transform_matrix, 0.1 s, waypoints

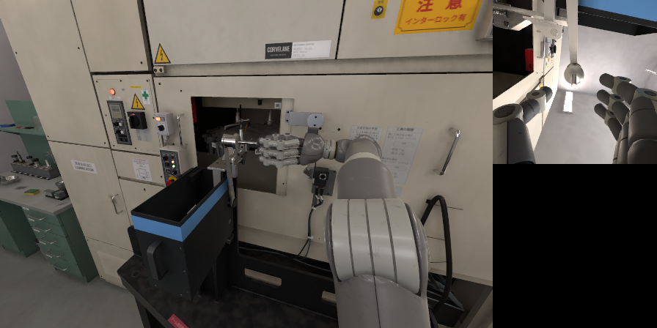R 674 187 1704, 17 99 0, -98 17 -11, 77, tips 0 -51 176, 30 49 178, 0 49 178, -30 49 178. Base. Head 8 22. Camera 32 170 1890, 92 13 -37, 14 -99 0
matrix: 0.111 -0.979 0.171 0.674 -0.016 0.170 0.985 0.187 -0.994 -0.112 0.003 1.704; gripper: 0.077; thumb: 0.000 -0.051 0.176; index: 0.030 0.049 0.178; middle: 0.000 0.049 0.178; ring: -0.030 0.049 0.178
base: 0.000 0.000 0.000
head: 0.141 0.383

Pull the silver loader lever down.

matrix: 0.228 -0.957 0.179 0.694 -0.041 0.174 0.984 0.261 -0.973 -0.232 0.000 1.704; gripper: 0.073; thumb: 0.000 -0.047 0.176; index: 0.030 0.045 0.178; middle: 0.000 0.045 0.178; ring: -0.030 0.045 0.178
base: 0.000 0.000 -0.001
head: 0.131 0.389
